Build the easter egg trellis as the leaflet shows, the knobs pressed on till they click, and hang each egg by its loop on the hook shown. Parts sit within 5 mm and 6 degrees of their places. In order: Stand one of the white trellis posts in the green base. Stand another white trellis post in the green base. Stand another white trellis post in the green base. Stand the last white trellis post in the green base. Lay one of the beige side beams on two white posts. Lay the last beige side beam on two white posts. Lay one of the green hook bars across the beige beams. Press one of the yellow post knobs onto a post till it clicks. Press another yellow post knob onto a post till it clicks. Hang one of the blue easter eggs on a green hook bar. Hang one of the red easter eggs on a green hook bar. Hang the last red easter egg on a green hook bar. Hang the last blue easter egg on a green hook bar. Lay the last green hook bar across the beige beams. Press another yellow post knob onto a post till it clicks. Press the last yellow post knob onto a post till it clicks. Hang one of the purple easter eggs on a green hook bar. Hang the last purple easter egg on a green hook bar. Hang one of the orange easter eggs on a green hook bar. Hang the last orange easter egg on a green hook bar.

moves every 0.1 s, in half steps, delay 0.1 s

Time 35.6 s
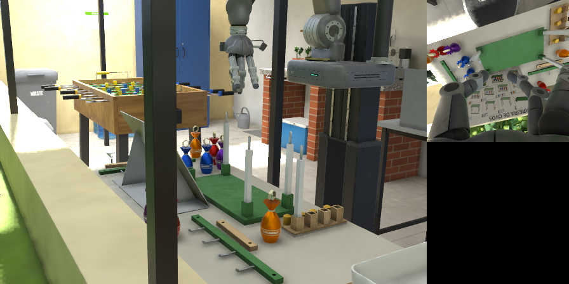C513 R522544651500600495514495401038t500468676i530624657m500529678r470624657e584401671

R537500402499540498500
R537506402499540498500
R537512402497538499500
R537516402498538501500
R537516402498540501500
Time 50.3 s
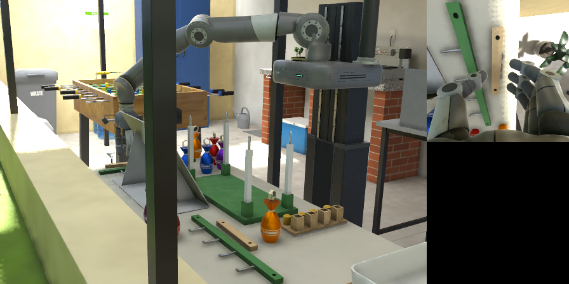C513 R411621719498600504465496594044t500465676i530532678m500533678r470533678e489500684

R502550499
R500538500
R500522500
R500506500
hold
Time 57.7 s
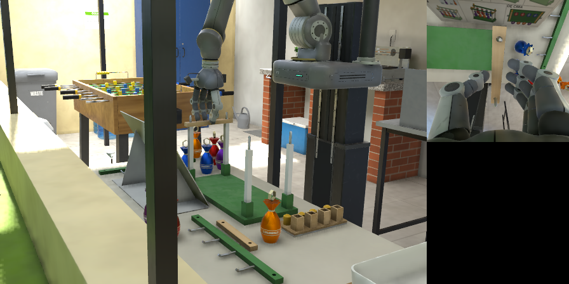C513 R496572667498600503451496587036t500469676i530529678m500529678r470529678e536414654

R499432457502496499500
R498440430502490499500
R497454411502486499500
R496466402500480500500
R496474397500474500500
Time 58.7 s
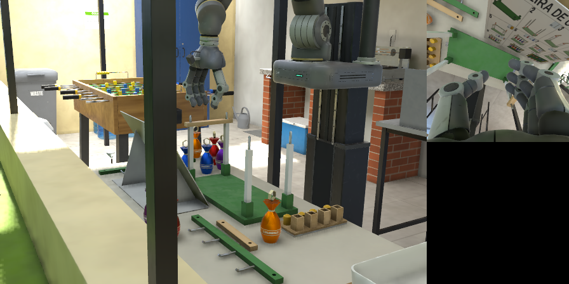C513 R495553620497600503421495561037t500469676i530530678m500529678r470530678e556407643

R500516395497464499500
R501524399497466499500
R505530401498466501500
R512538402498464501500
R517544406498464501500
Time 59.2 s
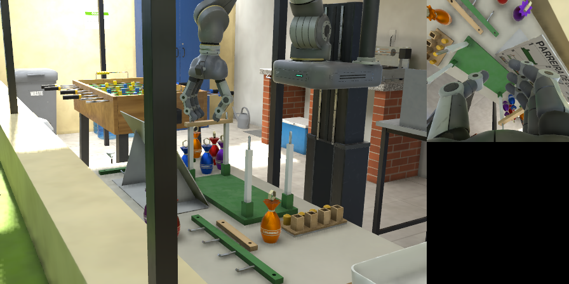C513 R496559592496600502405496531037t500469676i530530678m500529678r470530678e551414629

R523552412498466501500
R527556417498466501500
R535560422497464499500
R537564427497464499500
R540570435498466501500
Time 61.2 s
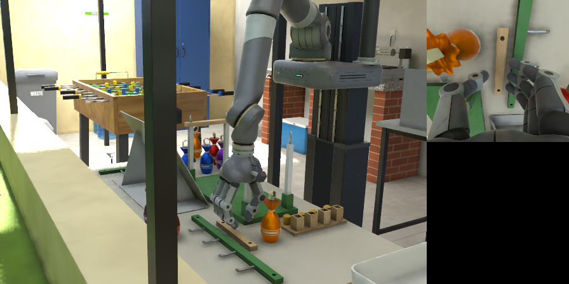C513 R519621548496600498411496455037t500469676i530530678m500529678r470530678e541463587

R500530504
R499534503500498500500
R500528500
R500518500
R501508502
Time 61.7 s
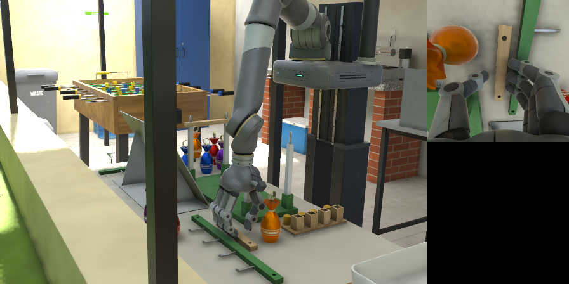C513 R519628549497600499411496454038t500469676i530530678m500529678r470530678e540469586

R504502503
R509500504
R516500507
R517500511
R516500509
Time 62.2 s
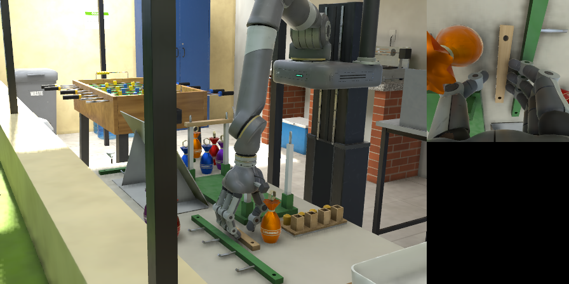C513 R521629550496600498411496454038t500469676i530530678m500529678r470530678e541469585

R515500506
R509500504
hold
hold
hold
R490500494
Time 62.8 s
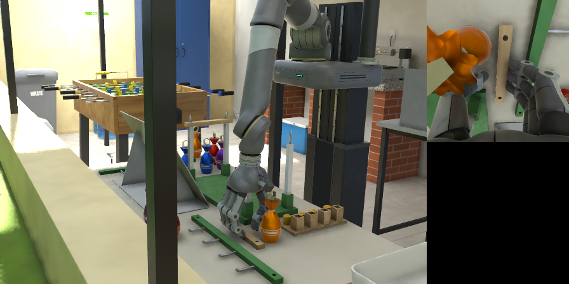C513 R524629551496600498411496454038t500469676i530530678m500529678r470530678e543468585

R481502490
R484508493
R497512499
R502508499
hold
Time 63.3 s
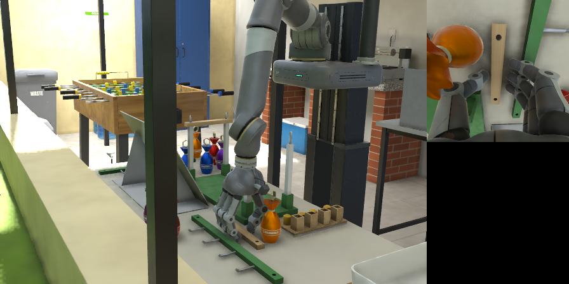C513 R521631550497600499411496454037t500469675i530530678m500529678r470530678e541471585

hold
R500502500t500503500i500496500m500497500r500496500
Rt500511500i500489500m500489500r500488500
Ri500489500r500488500
Rt500501500i500500501m500501500r500499500
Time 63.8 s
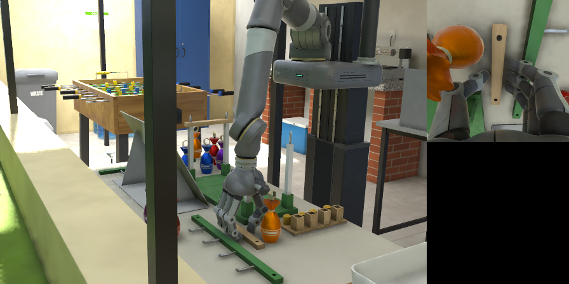C513 R521631550497600499411497454032t500471676i530526678m500526678r470525678e541471585

Rt500506498i500497499m500498499r500497499
Rt500515494i500493497m500493498r500493497
Rt500524490i500486495m500486496r500486495
Rt500523490
R500496500t500522491i500487496
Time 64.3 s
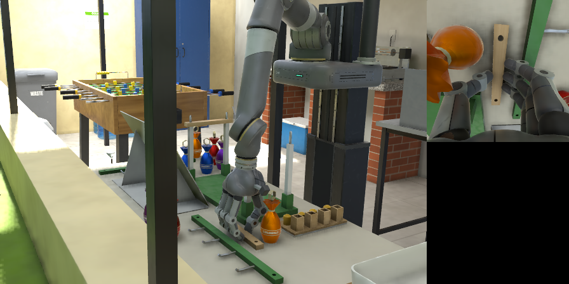C513 R521631550497600498411496454018t500478674i530521677m500520677r470520678e541471585

R500478500r500487496
R500452500
R499424498
R496406497
R495398496500494500500e503420539
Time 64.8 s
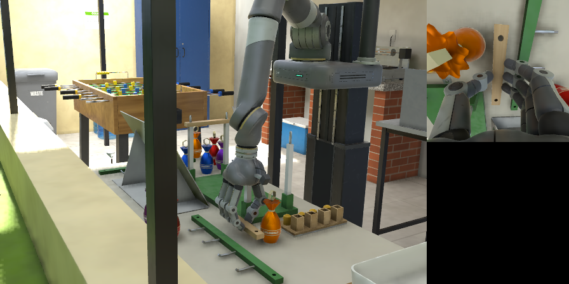C513 R521621549496600498411496454018t500479674i530520678m500520677r470520678e543462587

R495396496500484500500
R493396495502466499500
R494398497502450499500
R497402504502444499500
R504406511502440499500
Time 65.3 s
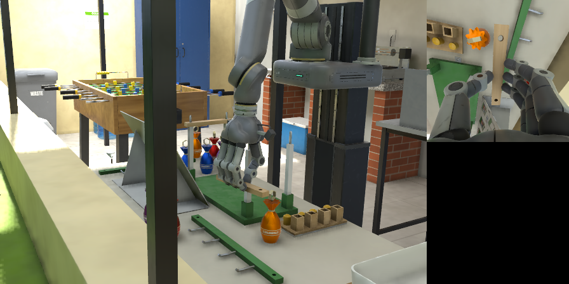C513 R520592548496600497425495434018t500479674i530520678m500520677r470520678e543440600

R513410520502438499500
R521414530502438499500
R528420539502438499500
R535426547502438499500
R539434554501438497500
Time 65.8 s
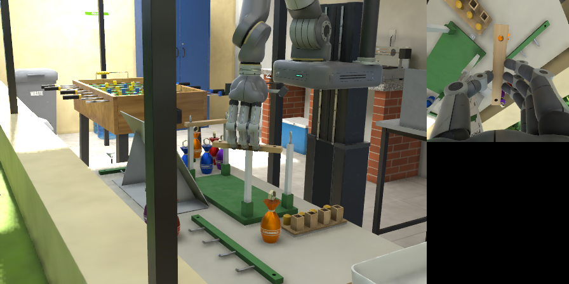C513 R524568555498600495474495403018t500479674i530520678m500520677r470520678e544423619

R543444561501438497500
R547462570502438499500
R550482575502440499500
R547510573502452499500
R538530566501466497500
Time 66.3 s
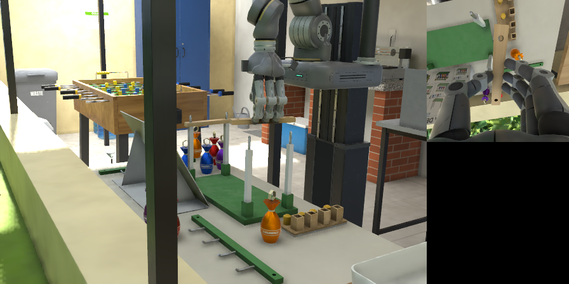C513 R537555573501600495533495406018t500479674i530520678m500520677r470520678e551411638

R527536545501482497500
R514532522502494499500
R507520508502498499500
R501506502
hold
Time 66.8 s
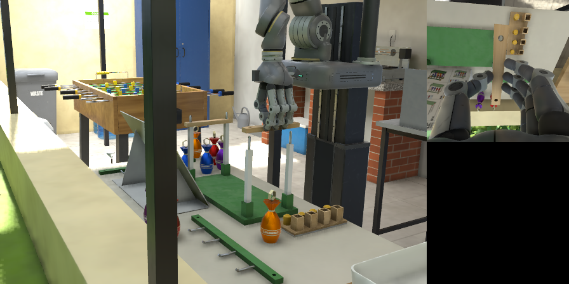C513 R543563583502600496548495413018t500479674i530520678m500520677r470520678e550411639

Rt500521492m500488496r500486495
hold
R499504503500498500500
R498510505
R497516504
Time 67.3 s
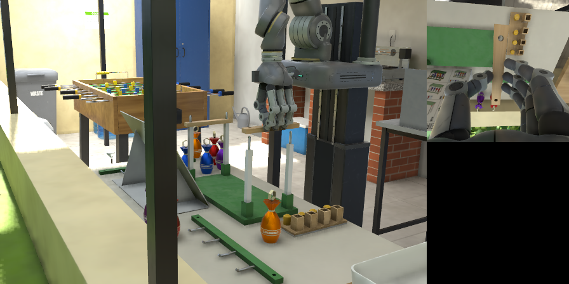C513 R543563583503600496549495413018t500479675i530520678m500520677r470519678e550411639

R500520500
R500530500
R500540500
R500542500
R500536500
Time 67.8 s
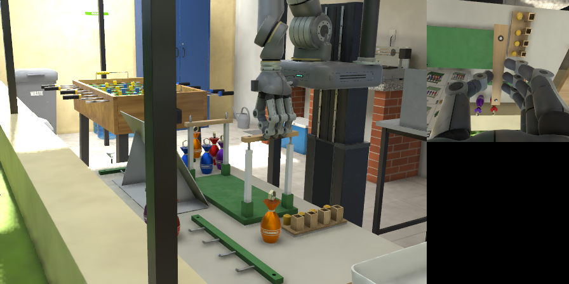C513 R543571584503600496549495413018t500479675i530520678m500520677r470519678e546415633

R501520502
R501506502
R501502502
hold
Rt500516494i500490497m500491497r500490497
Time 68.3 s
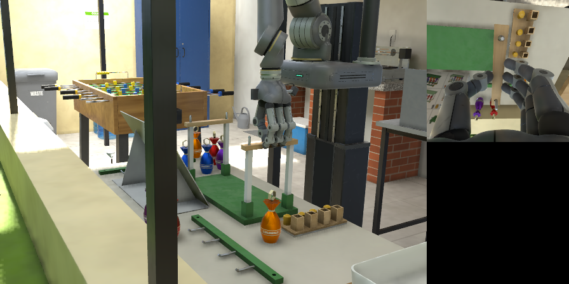C513 R543575584503600496549495413018t500479675i530520678m500520677r470519678e544417629

Rt500506498i500497499m500497499r500497499
Rt500499500i500501500m500501500r500501500
Rt500498500i500502500m500502500r500502500
Rt500497500i500503500m500503500r500503500
hold
hold
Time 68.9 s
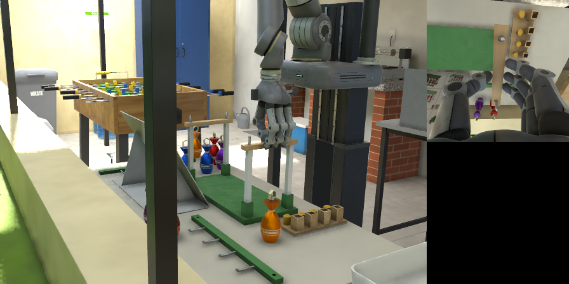C513 R543576584503600496549495413025t500475675i530524678m500523677r470523678e544417629

Rt500499500i500501500r500502500
Rt500498500i500501500m500501500r500502500
Rt500498501i500501500r500502500
Rm500501501
hold
Rm500501500
R500496500t500496500i500504500m500504500r500504500
R500476500t500493500i500507500m500507500r500507500
R498454496500498500500
R487440477500492500500i500504500m500504500
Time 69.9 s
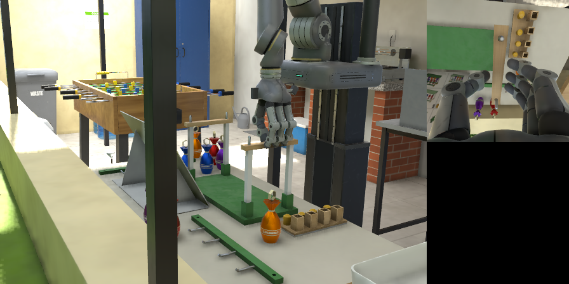C513 R543573584503600496549495413035t500470676i530528678m500528678r470529678e545416631

R477436453500486500500
R465456428500470500500t500499500
R455482410500454500500
R452516408502446499500
R451542415500440500500
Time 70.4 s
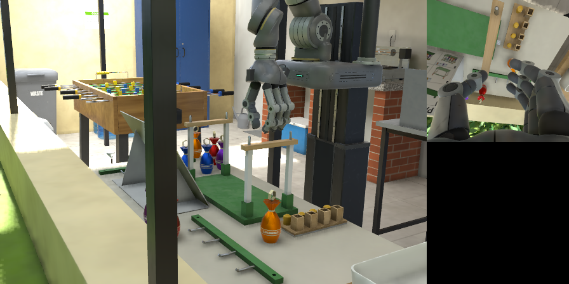C513 R535561569503600497568496427043t500466676i530532678m500532678r470532678e542416634

R456564424498438501500
R461576433498438501500
R466584441498438501500
R467590445496438502500
R470594450497438504500
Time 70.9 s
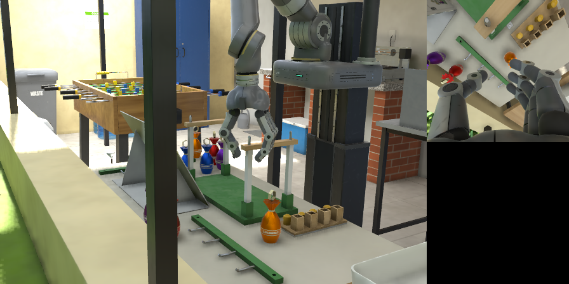C513 R524578549505600500597495477043t500466676i530532678m500532678r470532678e524439619

R473596455497438504500
R475598459498440501500
R474598462498442501500
R476596465496454502500
R482588471496470502500
